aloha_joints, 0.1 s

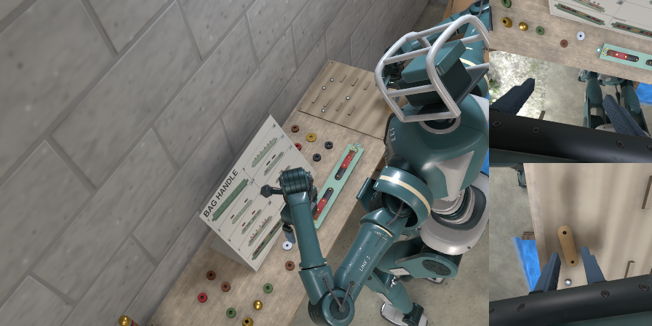R joints 61 90 -88 129 -107 69 -60, 288 -362 42, 1 1 -100, 98 22 1, 34. L joints 118 91 -84 136 -65 113 -130, 250 344 293, 0 0 -100, 0 -100 0, 110. Torso joints 360. Base. Camera -143 828 1493, 44 -39 -81, -83 -53 -19
[2.058, 1.597, -1.469, 2.372, -1.132, 1.976, -2.274, 1.00, 1.072, 1.572, -1.534, 2.259, -1.875, 1.208, -1.051, 0.31, 0.360, 0.000, 0.000, 0.000]

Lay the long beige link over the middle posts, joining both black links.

[2.058, 1.597, -1.469, 2.372, -1.132, 1.976, -2.274, 1.00, 1.040, 1.556, -1.556, 2.237, -1.913, 1.166, -1.043, 0.31, 0.360, 0.000, 0.000, 0.000]
